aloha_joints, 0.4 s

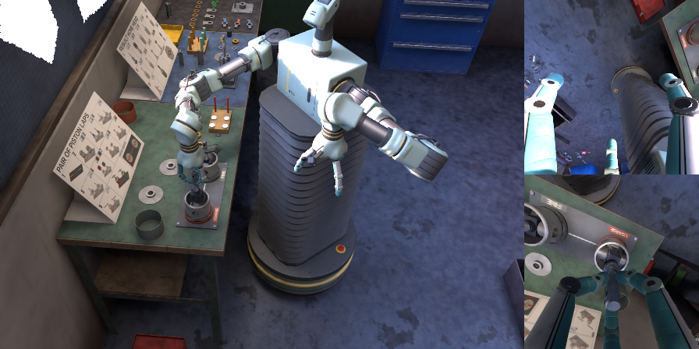R joints 81 4 -68 69 124 -134 69, 559 18 193, -2 2 -100, 73 68 0, 10, tips 0 -12 146, 12 7 146, -12 7 145. L joints 136 73 -98 123 -117 147 -48, 305 369 385, 0 0 -100, 72 -70 0, 142, tips 0 82 147, 71 -41 147, -71 -41 147. Torso joints 391. Base. Camera 1019 1019 1390, -41 -54 -73, -81 58 2
[2.373, 1.282, -1.708, 2.153, -2.047, 2.563, -0.840, 1.00, 0.000, 0.082, 0.147, 0.071, -0.041, 0.147, -0.071, -0.041, 0.147, 1.409, 0.062, -1.191, 1.210, 2.160, -2.331, 1.197, 0.07, 0.000, -0.012, 0.146, 0.012, 0.007, 0.146, -0.012, 0.007, 0.145, 0.391, 0.000, 0.000, 0.000]

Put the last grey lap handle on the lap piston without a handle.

[2.373, 1.283, -1.708, 2.153, -2.047, 2.563, -0.840, 1.00, 0.000, 0.082, 0.147, 0.071, -0.041, 0.147, -0.071, -0.041, 0.147, 1.400, 0.063, -1.193, 1.219, 2.143, -2.326, 1.196, 0.13, 0.000, 0.011, 0.131, -0.019, -0.010, 0.121, 0.017, -0.009, 0.123, 0.391, 0.000, 0.000, 0.000]
